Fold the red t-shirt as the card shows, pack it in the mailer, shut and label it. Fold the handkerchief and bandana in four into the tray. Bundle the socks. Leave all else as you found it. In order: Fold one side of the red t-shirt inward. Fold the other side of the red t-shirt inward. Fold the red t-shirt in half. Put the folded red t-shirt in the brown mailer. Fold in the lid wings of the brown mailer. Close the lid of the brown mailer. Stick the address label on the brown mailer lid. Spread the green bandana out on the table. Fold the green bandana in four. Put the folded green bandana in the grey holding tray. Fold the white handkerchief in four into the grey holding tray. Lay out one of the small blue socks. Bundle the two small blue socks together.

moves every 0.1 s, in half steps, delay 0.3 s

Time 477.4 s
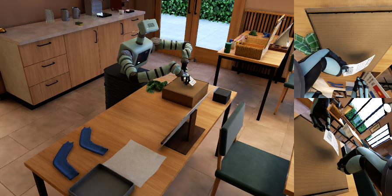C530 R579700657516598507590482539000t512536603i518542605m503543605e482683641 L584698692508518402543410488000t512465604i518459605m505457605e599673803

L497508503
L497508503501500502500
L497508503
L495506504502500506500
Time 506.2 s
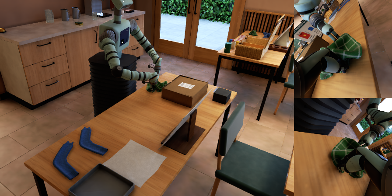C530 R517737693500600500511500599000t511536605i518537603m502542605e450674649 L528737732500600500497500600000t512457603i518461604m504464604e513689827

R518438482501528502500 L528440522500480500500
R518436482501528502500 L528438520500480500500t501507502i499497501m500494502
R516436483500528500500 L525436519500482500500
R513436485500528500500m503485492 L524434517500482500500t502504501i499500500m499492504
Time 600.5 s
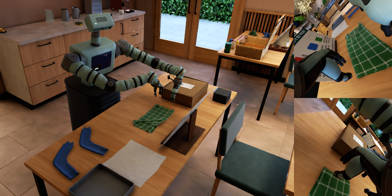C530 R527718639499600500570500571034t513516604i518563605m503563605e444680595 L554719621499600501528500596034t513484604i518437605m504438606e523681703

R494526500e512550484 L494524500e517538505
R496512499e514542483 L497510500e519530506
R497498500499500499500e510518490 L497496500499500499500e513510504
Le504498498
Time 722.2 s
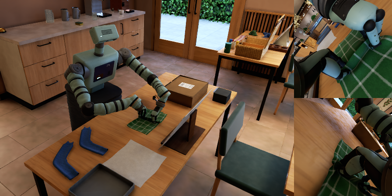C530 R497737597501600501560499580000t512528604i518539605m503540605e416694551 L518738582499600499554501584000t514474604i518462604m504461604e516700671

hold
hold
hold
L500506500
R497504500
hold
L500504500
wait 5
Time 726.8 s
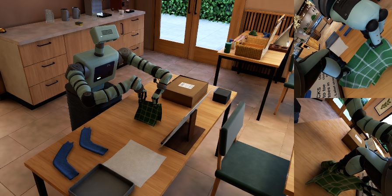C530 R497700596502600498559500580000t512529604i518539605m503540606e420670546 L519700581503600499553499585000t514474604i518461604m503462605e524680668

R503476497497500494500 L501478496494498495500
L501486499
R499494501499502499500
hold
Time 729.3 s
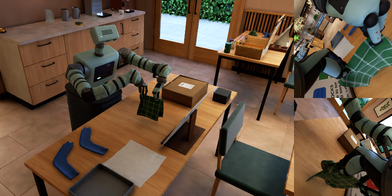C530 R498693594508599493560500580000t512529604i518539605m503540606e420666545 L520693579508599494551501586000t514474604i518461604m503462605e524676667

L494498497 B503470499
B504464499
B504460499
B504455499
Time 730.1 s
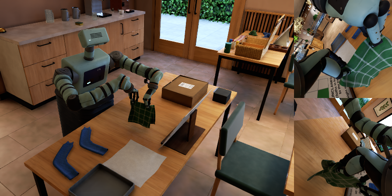C530 R481693569508599493561500580000t512529604i518539605m503540606e402666520 L502693554509599494551500586000t514474604i518461604m503462605e507676641

B506435498
B507433498
B507431498
B506430498
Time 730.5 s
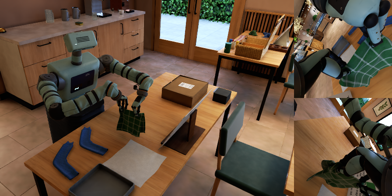C530 R464693545508599494561500579000t512529604i518540605m503540606e385666497 L486693530509599495552500586000t514474604i518461604m503462605e491676618

B507429498
B507430498
B507430498
B506432497
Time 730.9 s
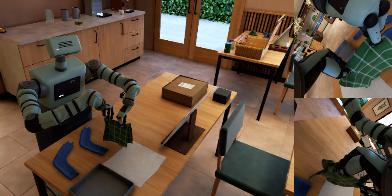C530 R445693519508599494561500579000t512529604i518540605m503540606e366666471 L466693503509599495552500585000t514474604i518461604m503462605e473676592

B506434497
B506436498
B506439499
B506443498
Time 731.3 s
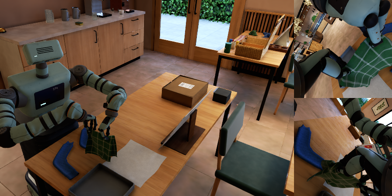C530 R424693490508599494562500578000t512529604i518540605m503540606e347666446 L445693475509599495553500585000t514474604i518461604m503462605e455676566

B505447498
B505451499
B504456499
B503462499
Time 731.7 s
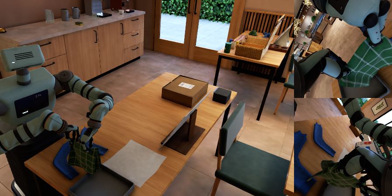C530 R410693471508599494562500578000t512529604i518540605m503540606e331666425 L432693456509599495553500585000t514474604i518461604m503462605e439676544

B503468499
B503473499
B502479499
B502486500
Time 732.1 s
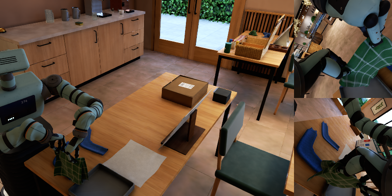C530 R399693457508599494563500578000t512529604i518540605m503540606e320666411 L421693441509599495554500584000t514474604i518461604m503462605e429676530

B501493500
hold
hold
hold
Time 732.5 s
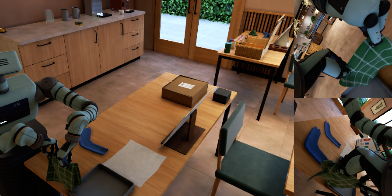C530 R395693451508599494563500578000t512529604i518540605m503540606e316666406 L417693435509599495554500584000t514474604i518461604m503462605e425676524

hold
hold
hold
R497496503
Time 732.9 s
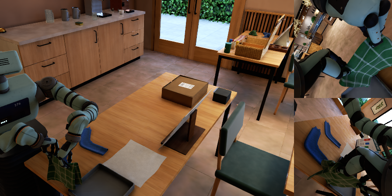C530 R396693452508599493563500578000t512529604i518540605m503540606e315666406 L417693436509599494554500584000t514474604i518461604m503462605e425676524

R497494503 L497494503
Re507508495 L497492503e505506494
R499494502e511514494 Le511514491
Re514516491 Le513518488
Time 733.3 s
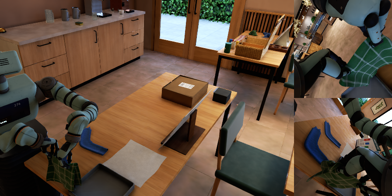C530 R396693452508599493563500578000t512529604i518540605m503540606e315666406 L417692436509599494554500584000t514474604i518461604m503462605e425676524

Re512514489 Le515516489
Re515518489 Le517520486
Re516520488 L497492503e519520484
Re518522489 Le519522484
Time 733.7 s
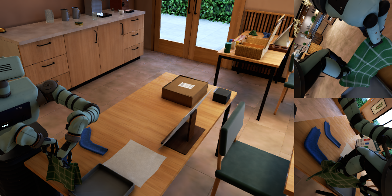C530 R396693452508599494563500578000t512529604i518540605m503540606e318669403 L417693436509599495554500584000t514474604i518461604m503462605e428680522

Re518522489 Le517522483
Re518522489 Le514520483
R497496503e516522490 L497496503e513520485
Re515520492 Le512518486
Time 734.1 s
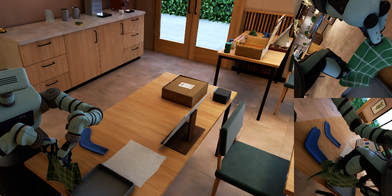C530 R396693452508599493563500578000t512529604i518540605m503540606e321673400 L417692436509599494554500584000t514474604i518461604m503462605e432684520

R499498502e512518495 L499498502e509516487
Re510514495 Le505512488
R499498502 L499498502
hold
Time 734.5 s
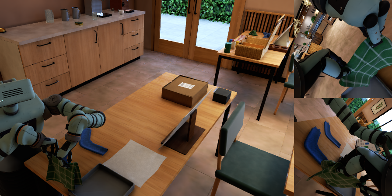C530 R396693452508599493563500578000t512529604i518540605m503540606e324677399 L417693436509599494554500584000t514474604i518461604m503462605e435688517

hold
hold
hold
hold
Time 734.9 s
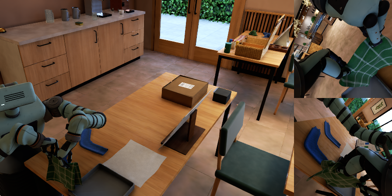C530 R396692452508599493563500578000t512529604i518540605m503540606e324677398 L417692436509599494554500584000t514474604i518461604m503462605e436688517

hold
hold
hold
hold
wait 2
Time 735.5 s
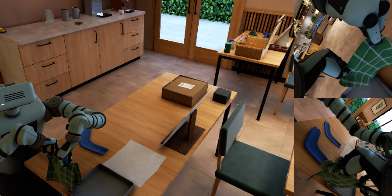C530 R396693452508599493563500578000t512529604i518540605m503540606e324677398 L417693436509599494554500584000t514474604i518461604m503462605e436688517

hold
hold
hold
hold
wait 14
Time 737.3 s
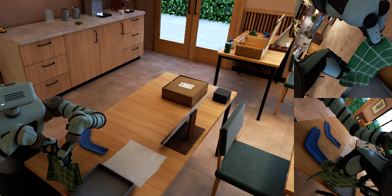C530 R396693452508599493563500578000t512529604i518540605m503540606e324677398 L417693436509599494554500584000t514473604i518461604m503462605e436688517

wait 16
R501498493498500499500 L502496494498500499500
R506498484497498495500 L507496485497498495500
R512498474495498493500 L514498475495498493500
R518498468494498492500 L519498469494498492500
R521498460492496491500 L521498463492498491500
R524498457494496492500 L524498460492498491500
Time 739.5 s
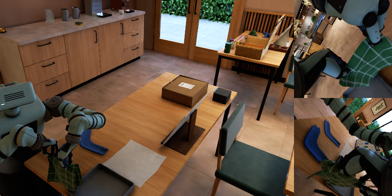C530 R398693447512599491562500579000t512529604i518540605m503540606e324678398 L420693432512599492553500585000t514473604i518461604m503462605e435688515

R525498456494498492500 L528500458494498492500
R527500457495498493500 L528500458492498493500
R528500458497500495500i495477485 L530498460494498495500
R530500457 L531498458
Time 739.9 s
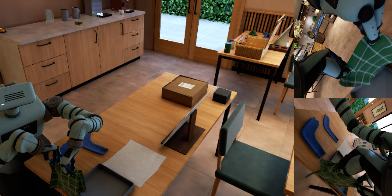C530 R404693438518598488560499580000t512529604i518540605m503540606e324681398 L425693423517598489552501585000t514473604i518461604m503462605e431688509

R535498454498500499500 L535500454t503464481
R538498451 L539500449
R532500457 L535500456
R527502465 L529500467497498497500
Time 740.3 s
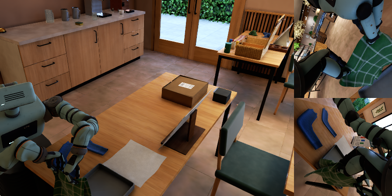C530 R411694428519597487559499580000t512529604i518540605m503540606e327682400 L433694413519597487551501586000t514473604i518461604m503462605e424684500

R518512479 L517512483e427444456
R508526494 L506530500e480502483
R506530508 L504536511e536552510
R513522519 L512524523e554560523
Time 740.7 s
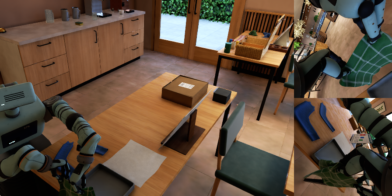C530 R418696420520597487559499581000t512529604i518539605m503540606e332683402 L440695404519597486551502586000t514473604i518461604m503462605e409670490

R522514535 L521520540500500500500e550556530
R530504550 L529506552e548544536
R531502553 L530504557
R529506552 L529508555
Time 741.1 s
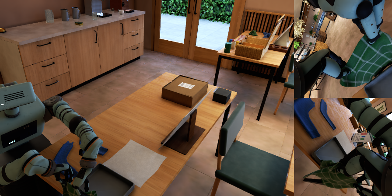C530 R422702423520597487559499581000t512529604i518540605m503540606e334686404 L443702408520597486551502586000t514474604i518461604m503462605e419682495

R526510546497500500500 L527512548499500502500
R523516538496502502500 L523518541497502503500
R516516530496502502500 L517518533497502503500
R512512523 L510514525497500503500
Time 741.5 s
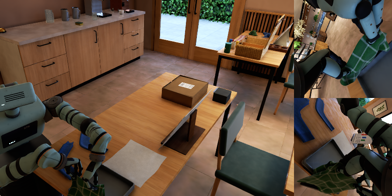C530 R428704434519597486559500581000t512529604i518540605m503540606e341686409 L450704418520597485551502586000t514473604i518461604m503462605e428690504

R505506515 L504508517
hold
R496498502500500500500
hold
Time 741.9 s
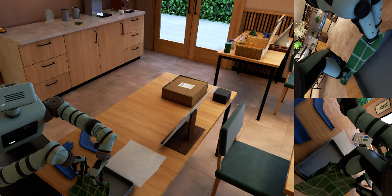C530 R432707438518597484560502580000t512529604i518540605m503540606e344687412 L454707423519597483551505586000t514473604i518461604m503462605e431695509

hold
hold
hold
L496496502
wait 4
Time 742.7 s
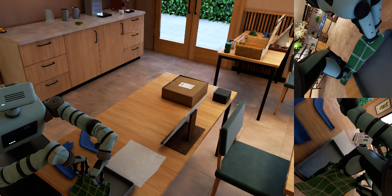C530 R432708439518597484560502580000t512529604i518540605m503540606e344687412 L453708423518597483551505586000t514473604i518461604m503462605e431695509

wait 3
R500500506499500502500 L499500507500502503500
R505504512 L504506514
R510510516500502503500 L510510519500500503500
R511514520500502506500 L511514520499500504500
R513518525499500504500 L513518525499502504500
R515522526497502503500 L515522529499502504500
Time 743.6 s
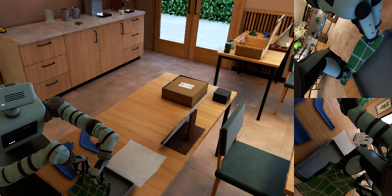C530 R433709440517597483560503580000t512529604i518540605m503540606e346687414 L454709425517597484552506585000t514473604i518461604m503462605e432697511

R515522526497502503500 L513522527499500504500
R513522525497500503500 L515524526497500503500
R512524523496500502500 L513524525
R513526525496502502500 L513526525497502503500
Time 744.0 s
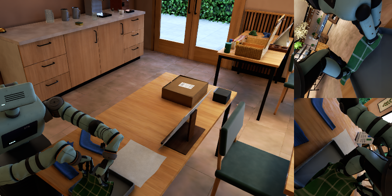C530 R437715446513598482561507579000t512529604i518540605m503540606e350688419 L458715431513598482552509585000t514473604i518461604m503462605e434701516

R514526523496502502500 L513526525497502503500
R512526523 L513526525496500502500
R512526523496500502500 L512526523496500502500
R512526523496502502500 L512526523497502503500
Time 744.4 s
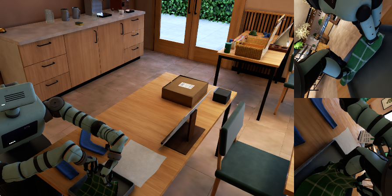C530 R440720450511597480561510579000t512529604i518540605m503540606e354690425 L461720436511597480553511584000t514473604i518461604m503462605e436707521

R512524523496502502500 L513524525497502503500
R512524523496500502500 L513524525496500502500
R510522522496500502500 L513522522496500502500
R510518519 L510520519
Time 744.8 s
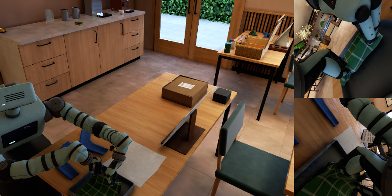C530 R444728456508597477561513578000t512529604i518540605m503540606e358692431 L465728442508597477553515583000t514473604i518461604m503462605e436711526

R507512517497502500500 L507514517499500502500
R502508513 L504506511
L500502506
R496500502500500500500
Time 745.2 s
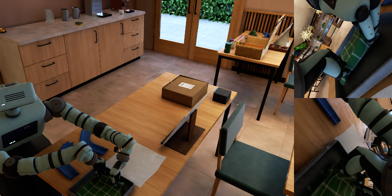C530 R447732460507596475561516577000t512529604i518539605m503540606e360693437 L468733445507597475553517583000t514473604i518461604m503462605e436715529

hold
hold
hold
L497496500497500500500
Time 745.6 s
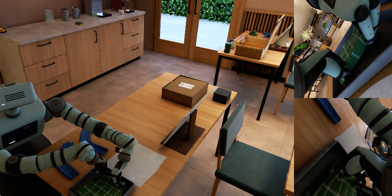C530 R447733461507596474562517577000t512529604i518539605m503540606e361693439 L469734446507597475553518583000t514473604i518461604m503462605e436715529

hold
Rt499503498i499502500m501509500 L497496500500500500500
Rt496488500i498508502
Ri499508501m501509500
Rt498490500i499508501m500509499
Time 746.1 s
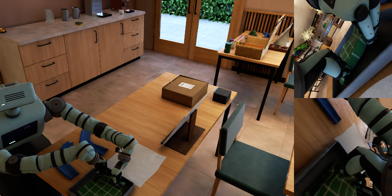C530 R447733461507596474562517577000t512529604i518540605m503541606e361693439 L469734446507596474553519583000t514473604i518461604m503462605e436715530

Ri500508501m500509499
Rt500499500i500508500m500509499
Ri500508500
Ri500508499
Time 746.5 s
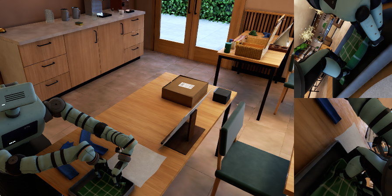C530 R447734461507596474562517577019t508519604i517549606m504552606e361693439 L469734446507596474553518583000t514473604i518461604m503462605e436715529

Ri501509499
Ri501510499
hold
Ri500505500
